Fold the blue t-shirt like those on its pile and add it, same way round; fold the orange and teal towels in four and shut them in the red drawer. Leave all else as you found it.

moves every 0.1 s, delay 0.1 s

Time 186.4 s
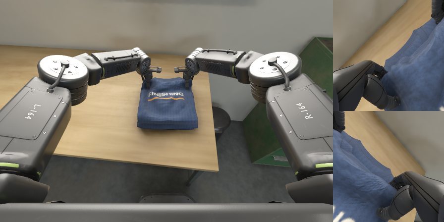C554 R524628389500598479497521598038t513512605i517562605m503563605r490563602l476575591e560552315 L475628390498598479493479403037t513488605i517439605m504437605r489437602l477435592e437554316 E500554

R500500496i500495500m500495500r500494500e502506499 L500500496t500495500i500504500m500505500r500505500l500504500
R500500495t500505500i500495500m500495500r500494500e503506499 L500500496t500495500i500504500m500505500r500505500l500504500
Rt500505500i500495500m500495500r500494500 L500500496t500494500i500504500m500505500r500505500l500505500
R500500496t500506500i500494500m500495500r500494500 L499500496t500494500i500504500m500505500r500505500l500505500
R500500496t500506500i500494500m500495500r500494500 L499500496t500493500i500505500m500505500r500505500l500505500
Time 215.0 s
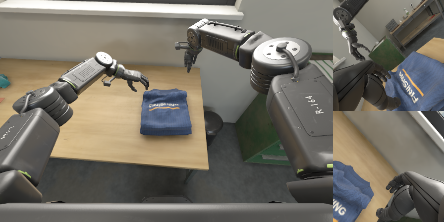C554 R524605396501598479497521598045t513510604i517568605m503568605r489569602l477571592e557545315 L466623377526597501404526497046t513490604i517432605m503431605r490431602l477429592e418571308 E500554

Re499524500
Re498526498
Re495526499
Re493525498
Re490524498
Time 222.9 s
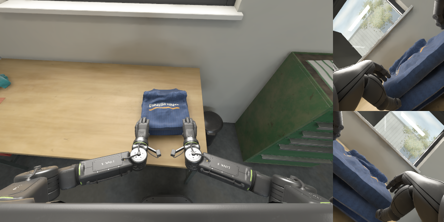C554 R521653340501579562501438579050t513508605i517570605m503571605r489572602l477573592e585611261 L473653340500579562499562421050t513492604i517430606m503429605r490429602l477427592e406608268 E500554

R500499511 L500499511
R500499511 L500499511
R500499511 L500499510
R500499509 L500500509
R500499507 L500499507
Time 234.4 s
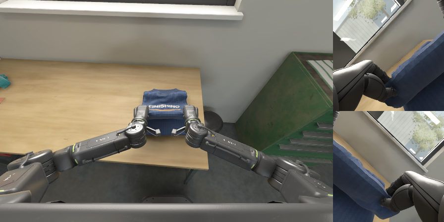C554 R521638350500588547500453588002t514529605i517545606m505543607r489539602l477540592e587606271 L473638350500588547500547412002t513472605i518457606m504458606r490460602l476461592e404601277 E500554

R500471512498500500500m500486492e501489518 L499472513497500500500
R500468515497500500500 L499468515497500499500
R500466517497500500500 L500466517497500499500
R501466518497500500500 L499466518497500500500
R500466519497500500500 L500466519497500500500
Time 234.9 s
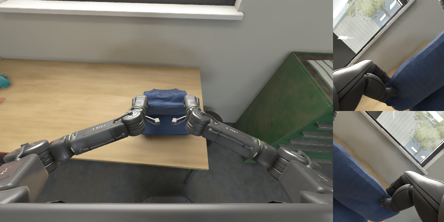C554 R521627356500590544501456590002t514529605i517545606m503543607r489539602l477540592e587602277 L473627356500590543500543410002t513472605i518457606m504458606r490460602l476461592e404597282 E500554

R500466519497500500500 L500467519497500500500
R500466519497500500500 L500467520497500500500e503483520
R500467520497500500500 L500467520497500500500e504481520
R500468521496500500500 L500467521496500500500
R500468522496500500500 L499468522496500500500
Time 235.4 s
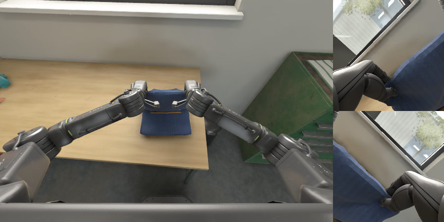C554 R521614364500592540501460592002t514529605i517545606m503543607r489539602l477540592e586597285 L473614364500592539500539408002t513472605i518457606m504458606r490461602l476461592e405591289 E500554

R500468522496500500500e492480524 L499468522496500500500
R500468523496500500500 L500469523496500500500
R500469523496500500500 L500469523496500500500
R501469524496500500500 L500470524496500500500
R501470524496500500500 L500470524496500500500
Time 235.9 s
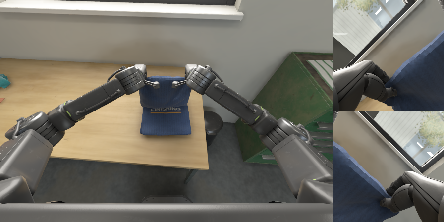C554 R521602373500594534500466594002t514529605i517545606m503543607r490538602l477540592e582589294 L473602373500594534500534406002t513472605i518457606m504458606r490461602l476461592e408584297 E500554

R500471525496500500500 L500470525496500500500
R500471525496500500500 L500471525496500500500
R500472526496500500500 L500472526496500499500
R500472526496500500500e487471520 L500473526496500500500e515477517
R499473527497500500500e489466520 L500473527497500500500
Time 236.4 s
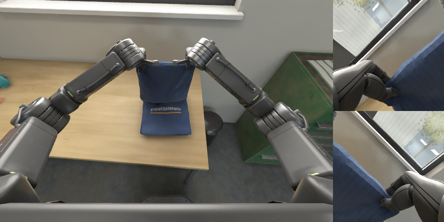C554 R521591383500596528500472596002t514529605i517545606m503542607r490538602l477540592e577581301 L473591384500596528500528404002t513472605i518457606m504458606r490461602l476461592e414576304 E500554

R500474528497500501500e490461520 L500473528497500500500
R500475528497500501500e488462518 L500474528497500500500
R501475529497500500500e484465516 L500475529497500500500
R501476529497500500500 L500476529497500500500
R500476530497500500500 L500477530497500500500
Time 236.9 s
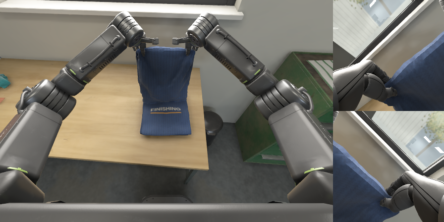C554 R521581395500597523500477597002t514529605i517545606m503542607r490538602l477540592e573567309 L473581396500597523500523403002t514472605i518457606m504458606r490461602l476461592e421567310 E500554

R500477530497500500500 L500478530497500500500
R500479530497500500500 L499479530497500500500
R500482526497500500500 L500482526498500500500
R500486520 L500486520498500500500
R500491512 L500491512
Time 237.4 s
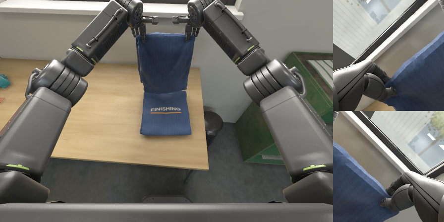C554 R521573407500598518500482598002t514529605i517545606m503542607r490538602l477540592e561556314 L473573408500598518499518402002t514472605i518457606m504458606r490461602l476461592e432557315 E500554

hold
hold
hold
hold
hold
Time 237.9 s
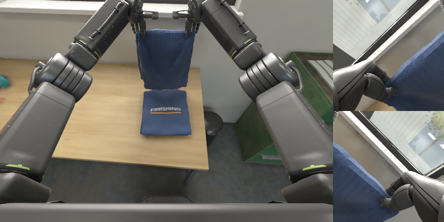C554 R521572410500598517500483598002t514529605i517545606m503542607r490538602l477540592e557553315 L473572410500599517499517401002t514472605i518457606m504458606r490461602l476461592e437553316 E500554

hold
hold
L500499497
hold
hold
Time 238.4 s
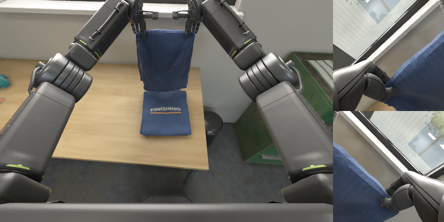C554 R521572410500598517500483598002t514529605i517545606m503542607r490538602l477540592e557553315 L473572410500598517499517402002t514472605i518457606m504458606r490461602l476461592e436553316 E500554

L500499497
hold
hold
hold
hold
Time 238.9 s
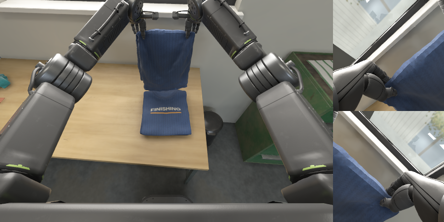C554 R521572410500598517500483598002t514529605i517545606m503542607r490538602l477540592e557553315 L473572410500598517499517402002t514472605i518457606m504458606r490461602l476461592e436553316 E500554

hold
hold
hold
hold
hold
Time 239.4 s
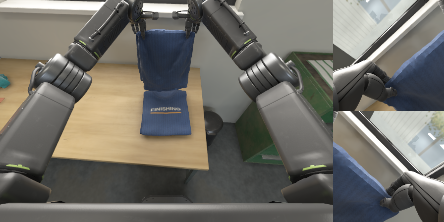C554 R521572410500598517500483598002t514529605i517545606m503542607r490538602l477540592e557553315 L473572410500599517499517402002t514472605i518457606m504458606r490461602l476461592e436554316 E500554

hold
hold
R500500502 L499500502
R499502507 L499502507
R498505514501501500500 L498505514501500500500
R497510518502501500500 L497508519502500500500
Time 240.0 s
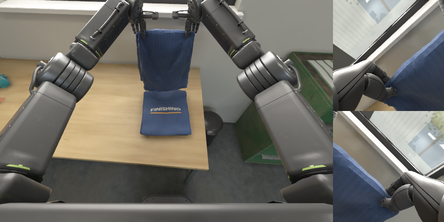C554 R521572412500598517500483598002t514529605i517545606m503542607r490538602l477540592e556552315 L473573412500599517499517401002t514472605i518457606m504458606r490461602l476461592e437553316 E500554

R497515516503501500500 L496514517503500500500
R497519511504500500500 L496519512504499500500
R498522500504500499500 L497522501504499500500
R500523490504500500500 L499523491504500500500
R501523482504500500500 L500522483504500500500
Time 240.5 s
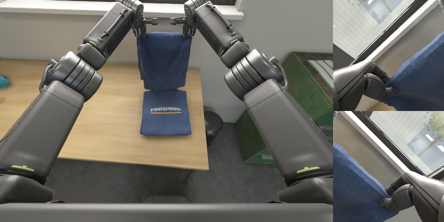C554 R520579417500598521501479598002t514529605i517545606m503542607r490538602l477540592e547551315 L472579417500598521500521402002t514472605i518457606m504458606r490461602l476461592e443553316 E500554

R501522478 L500522478503500500500
R501520475503500500500 L500520475503500500500
R501518473503500500500i498476488e528524492 L500518473503500500500e473523491
R501517472503500500500e528521491 L500516472503500500500
R500515471503500500500 L501515471503500500500
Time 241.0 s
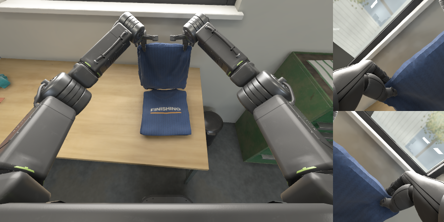C554 R520588409501597526501474597002t514529605i518545606m503542607r490538602l477540592e560564313 L472588409500597526500526403002t514472605i518457606m504458606r490461602l476461592e432564313 E500554

R501514471503500500500 L501514471503500500500
R501514471503500500500 L501514471
R501514472 L500514472502500500500
R500514472503500500500 L500514472503500500500
R500515472503500500500 L501515472503500500500
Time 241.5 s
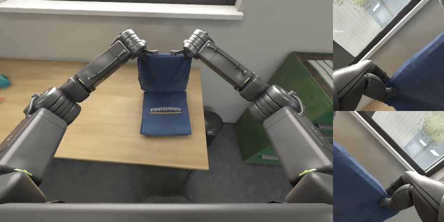C554 R520594399501595530501470595002t514529605i518545606m503542607r490538602l477540592e570572308 L472594399500595530500530405002t514472605i518457606m504458606r490461602l476461592e422572308 E500554

R500515473503500500500 L500515473503500500500
R501516473503500500500 L500516473503500500500
R501516474503500500500 L500517474503500500500
R501517474503500500500 L501517474504500500500
R500517474503500500500 L501517474
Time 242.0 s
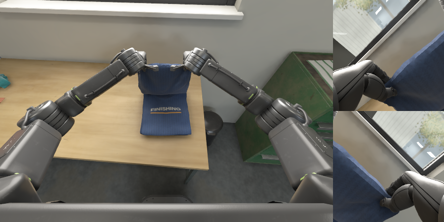C554 R520600389501594534501466594002t514529605i518545606m503542607r490538602l477540592e577579303 L472600389500594534500534406002t514472605i518457606m504458606r490461602l476461592e416579303 E500554

R500518474504500500500 L501517474503500500500e488512486
R500518474504500500500 L500518474503500500500e488512486
R500518475504500500500 L500518475504500500500e489512486
R500519475503500500500 L500519475
R500519475503500500500e509511487 L501518475503500500500
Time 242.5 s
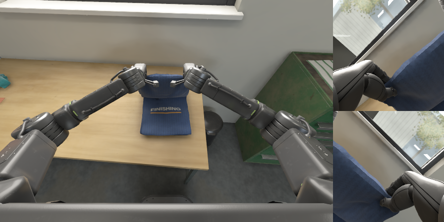C554 R520608379501592539501461592002t514529605i518545606m503542607r490538602l477540592e582585297 L472608379500592539500539408002t514472605i518457606m504458606r490461602l476461592e411585297 E500554

R501519476503500500500 L501519475503500500500
R501519476503500500500 L501519476503500500500
R500520476 L501520477503500500500
R500520477502500500500 L500520477503500500500
R500520477503500500500 L501521477
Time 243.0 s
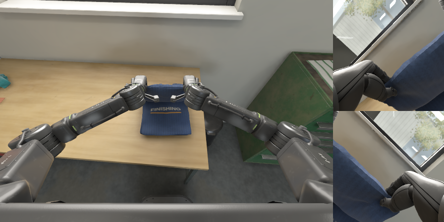C554 R520616370501590543501457590002t514529605i518545606m503542607r490538602l477540592e585590291 L472616370500590543500543410002t514472605i518457606m504458606r490461602l476461592e407590291 E500554

R500520477 L501521477503500500500
R501521477503500500500 L501521477
R501521478503500500500 L500521477503500500500
R501522478503500500500 L500521478503500500500
R500522478503500500500e504510486 L500522478503500500500e496509486
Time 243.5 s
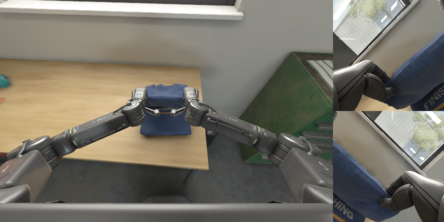C554 R520624362501589546501454589002t514529605i518545606m503542607r490538602l477540592e587595285 L473624362500589546500546411002t514472605i518457606m504458606r490461602l476461592e406596285 E500554

R500522478503500500500 L501522479503500500500
R500522479503500500500 L501522479
R500523479 L501523479502500500500
R500523480502500500500 L500522480502500500500
R500523480502500500500 L500523480503500500500
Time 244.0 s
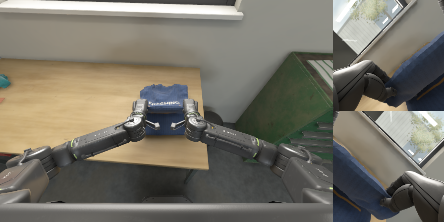C554 R520633354501587549501451587002t514529605i518545606m503542607r490538602l477540592e588600279 L473633354500587549500549413002t514472605i518457606m504458606r490461602l476461592e404600279 E500554

R500523480503500500500 L500524480503500500500
R500523481 L500523481503500500500
R501520484503500500500e500506490 L500520484
R500516488 L501516487502500500500
R500510492 L501510492
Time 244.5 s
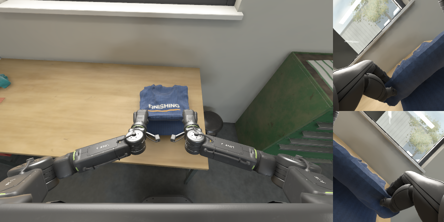C554 R520642347501585552501448585002t515529605i518545606m503542607r490538602l477540592e588604273 L473642347500585552500552415002t514472605i518457606m504458606r490461602l476461592e404604273 E500554

hold
hold
L500500498
hold
hold
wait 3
